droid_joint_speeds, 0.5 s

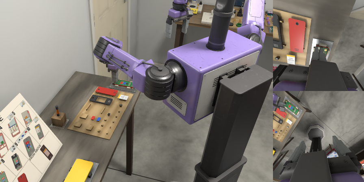R joints 144 42 60 116 97 102 -150, 401 -139 357, 0 0 -100, 0 -100 0, 94. L joints 95 12 53 61 93 72 -119, 602 103 51, 0 0 -100, 64 -77 0, 5. Torso joints 836. Base. Camera -523 771 962, 64 -47 -61, -57 -82 3

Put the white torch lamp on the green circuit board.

[0.00, 0.00, 0.00, 0.00, 0.00, 0.00, 0.00, 0.00, -0.04, -0.03, -0.01, -0.06, 0.00, 0.00, -0.01, 0.81, 0.000, 0.000, 0.000, 0.000]
